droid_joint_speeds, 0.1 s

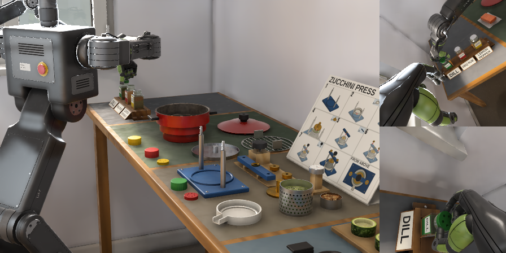R joints 86 -6 -92 58 -118 58 -133, 588 151 96, 0 1 -100, 90 43 0, 19, tips 17 23 106, 17 71 107, 7 44 63, -10 42 57, -22 41 51. L joints 102 85 -71 127 103 -77 11, 359 285 275, 0 0 -100, -82 58 0, 69, tips 15 -5 125, 24 -89 126, 6 -89 125, -10 -40 66, -22 -39 60. Torso joints 433. Base. Camera -1419 -1494 611, 81 52 -27, 54 -84 -1

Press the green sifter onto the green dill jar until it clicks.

[0.00, 0.00, 0.00, 0.00, 0.00, 0.00, 0.00, 0.96, 0.000, 0.000, 0.000, 0.000, 0.000, 0.000, 0.000, 0.000, 0.000, 0.000, 0.000, 0.000, 0.000, 0.000, 0.000, 0.00, 0.00, 0.00, 0.00, 0.00, 0.00, 0.00, 0.28, 0.000, 0.000, 0.000, 0.000, 0.000, 0.000, 0.000, 0.000, 0.000, 0.000, 0.000, 0.000, 0.000, 0.000, 0.000, 0.000, 0.000, 0.000, 0.00]
